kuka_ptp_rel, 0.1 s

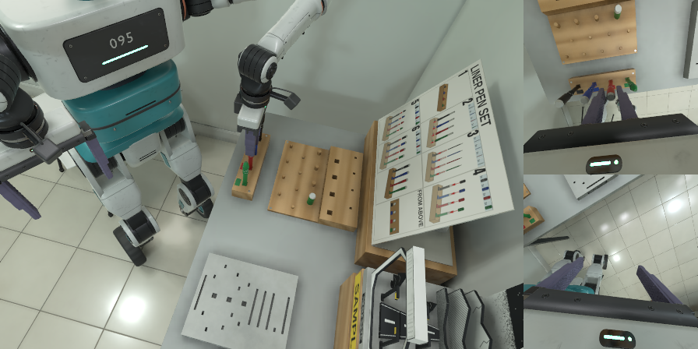R joints -17 133 38 133 -50 73 -123, 297 -224 262, 0 0 -100, 0 -100 0, 128. L joints 108 49 -109 127 -84 79 -69, 353 181 139, 0 0 -100, 58 -82 0, 29. Torso joints 366. Base. Camera 747 -195 817, -38 41 -83, 66 75 7

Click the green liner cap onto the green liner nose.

L: PTP_REL {A1 -0.07, A2 0.41, A3 0.00, A4 -0.85, A5 0.08, A6 0.20, A7 -1.23}
